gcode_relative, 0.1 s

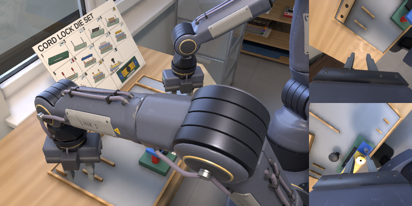R 394 -71 130, 0 0 -100, -78 -63 0, 35. L 483 293 162, 0 0 -100, -87 -49 0, 35. Base. Camera 147 561 740, 35 -65 -67, -88 -47 0

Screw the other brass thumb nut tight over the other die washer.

T1 G91 G1 X-0.3 Y-0.1 Z0.3 A0.0 B0.0 C10.5 S35.4
